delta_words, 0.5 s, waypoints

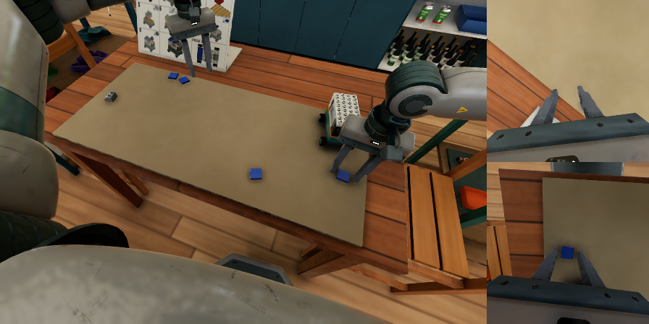R 271 477 279, 0 100 0, -89 0 45, 50. L -145 424 650, 1 100 -1, -88 1 -48, 50. Base. Camera 514, 0 84 54, 100 0 0

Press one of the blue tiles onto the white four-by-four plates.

R tipaway 0 L left 84 down 54 away 48 ccw 8 B500500500
